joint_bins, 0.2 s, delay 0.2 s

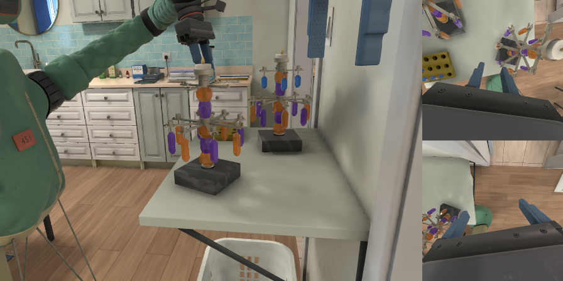R joints -24 133 33 93 128 -89 24, 731 -448 325, 0 0 -100, 0 -100 0, 110. L joints 122 41 -93 120 -70 77 44, 613 34 268, 22 -25 -94, -60 -80 7, 37. Torso joints 476. Base. Camera 552 -799 345, 8 94 -32, 99 -9 -4

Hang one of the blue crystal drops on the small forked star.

128 128 128 128 128 128 128 255 125 139 120 130 127 135 129 75 128 128 128 128
